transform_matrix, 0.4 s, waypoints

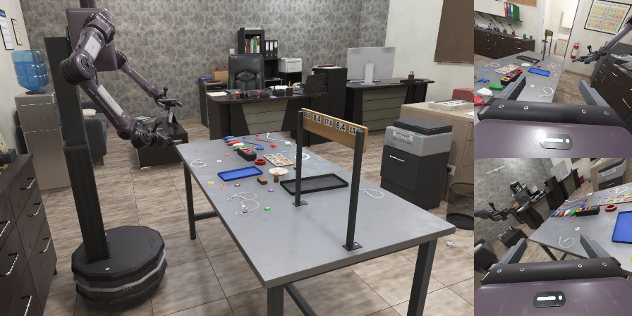R 306 -280 228, 74 65 -19, 55 -74 -38, 110. L 454 210 286, 12 -99 -7, -99 -13 10, 110. Base. Camera -38 -1791 634, 40 86 -33, 90 -43 -3
right matrix: 0.384 0.552 0.740 0.306 -0.180 -0.742 0.646 -0.280 0.906 -0.381 -0.186 0.228; gripper: 0.110
left matrix: 0.105 -0.987 0.120 0.454 -0.057 -0.127 -0.990 0.210 0.993 0.097 -0.070 0.286; gripper: 0.110
base: 0.000 0.000 0.000

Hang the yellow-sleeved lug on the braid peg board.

right matrix: 0.384 0.552 0.740 0.306 -0.180 -0.742 0.646 -0.280 0.906 -0.381 -0.186 0.219
left matrix: 0.105 -0.987 0.120 0.455 -0.057 -0.127 -0.990 0.210 0.993 0.097 -0.070 0.277
